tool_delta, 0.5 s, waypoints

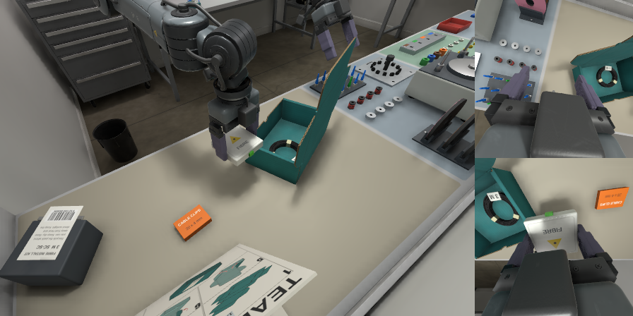R -20 357 365, 0 100 0, -71 0 -70, 85. L 286 287 658, 39 77 -51, -80 0 -61, 94. Camera 496, -4 75 66, 100 5 0

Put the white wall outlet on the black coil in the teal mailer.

R537367514500500479497 L500500500
